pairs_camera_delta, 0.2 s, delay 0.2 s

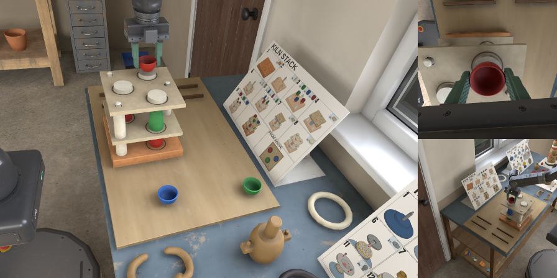R -178 -223 924, -12 74 66, 91 -19 38, 52. Base. Camera 724, 13 -74 -66

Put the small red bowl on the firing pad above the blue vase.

position x=-1 y=+6 z=+6 rotation rx=+0.3 ry=-0.5 rz=+0.6 grip=+15 | base forward=+0 left=+0 turn_left=+0.0
